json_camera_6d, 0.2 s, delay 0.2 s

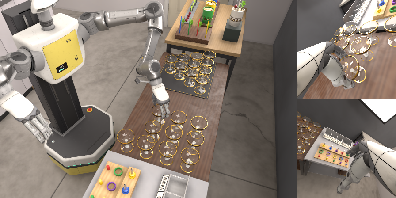R -386 94 802, 0 69 72, 82 41 -40, 104, tips 9 -10 133, 25 112 135, 7 113 135, -11 113 131. L 56 59 1232, 0 69 72, -52 -61 60, 79, tips 11 -4 134, 26 -98 135, 7 -99 135, -11 -43 66. Base. Camera 1043, 0 -69 -72
{"right": {"position": [-0.386, 0.094, 0.802], "rotation": [0.571, -0.593, 0.568, 0.821, 0.410, -0.397], "gripper": 0.104, "thumb": [0.009, -0.010, 0.133], "index": [0.025, 0.112, 0.135], "middle": [0.007, 0.113, 0.135], "ring": [-0.011, 0.113, 0.131]}, "left": {"position": [0.056, 0.059, 1.232], "rotation": [-0.856, 0.374, -0.357, -0.517, -0.614, 0.596], "gripper": 0.079, "thumb": [0.011, -0.004, 0.134], "index": [0.026, -0.098, 0.135], "middle": [0.007, -0.099, 0.135], "ring": [-0.011, -0.043, 0.066]}, "base": [0.000, 0.000, 0.000]}

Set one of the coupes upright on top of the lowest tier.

{"right": {"position": [-0.387, 0.094, 0.802], "rotation": [0.571, -0.592, 0.569, 0.821, 0.410, -0.398], "gripper": 0.104, "thumb": [0.009, -0.010, 0.133], "index": [0.025, 0.112, 0.135], "middle": [0.007, 0.113, 0.135], "ring": [-0.011, 0.113, 0.131]}, "left": {"position": [0.077, -0.020, 1.193], "rotation": [-0.849, 0.383, -0.363, -0.528, -0.608, 0.593], "gripper": 0.064, "thumb": [0.011, -0.016, 0.134], "index": [0.025, -0.093, 0.136], "middle": [0.007, -0.093, 0.135], "ring": [-0.011, -0.045, 0.061]}, "base": [0.000, 0.000, 0.000]}
